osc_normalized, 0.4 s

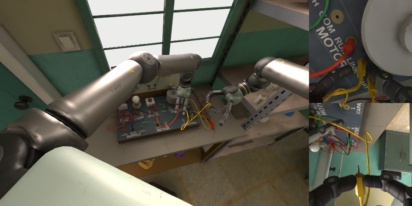R 569 -80 214, -49 69 -53, -73 -66 -18, 8, tips 0 -15 129, 23 96 134, 0 11 130, -23 96 134. L 668 53 72, -4 -7 -100, 100 9 -5, 23, tips 0 21 145, 23 -98 133, 0 -20 147, -23 -101 131. Base. Head 22 50. Camera 129 28 684, 59 24 -77, 38 -93 0

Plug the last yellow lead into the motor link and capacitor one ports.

[-0.002, 0.000, 0.002, 0.000, 0.000, 0.000, 1.00, 0.000, 0.000, 0.000, 0.000, 0.000, 0.000, 0.000, 0.000, 0.000, 0.000, 0.000, 0.000, -0.070, -0.060, 0.405, -0.020, -0.027, -0.098, 0.65, 0.000, -0.010, -0.004, 0.000, -0.012, -0.006, 0.000, 0.013, -0.005, 0.000, 0.002, 0.003, 0.000, 0.000, 0.000, 0.000, 0.000]
